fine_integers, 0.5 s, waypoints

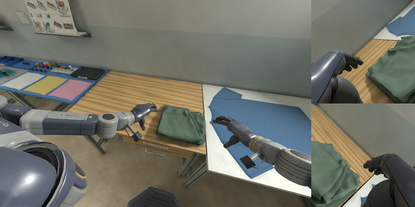R 440 -211 309, 34 23 -91, 81 42 41, 96, tips 15 -12 123, 21 105 124, 4 106 125, -12 106 122, -28 101 104. L 434 132 309, 34 -22 -91, -84 37 -41, 96, tips 15 12 123, 21 -105 124, 4 -106 125, -13 -107 122, -27 -101 104. Base. Head 14 46. Camera 110 20 778, 67 17 -72, 25 -97 0
43976,-21069,30875,15012,24974,5676,9600,1514,-1222,12297,2104,10520,12429,388,10621,12521,-1244,10626,12203,-2754,10144,10380,43396,13204,30942,-15699,24531,-5669,9600,1475,1184,12293,2096,-10514,12428,418,-10616,12501,-1268,-10659,12156,-2739,-10130,10393,0,0,0,2503,8003

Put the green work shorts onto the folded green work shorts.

44746,-21799,32478,15016,24978,5687,9600,1521,-1239,12351,2098,10536,12424,395,10647,12516,-1237,10708,12207,-2805,10406,10215,44204,14391,32458,-15706,24532,-5675,9600,1479,1204,12289,2090,-10520,12427,422,-10647,12519,-1262,-10700,12168,-2811,-10425,10196,6,14,2,2501,8005
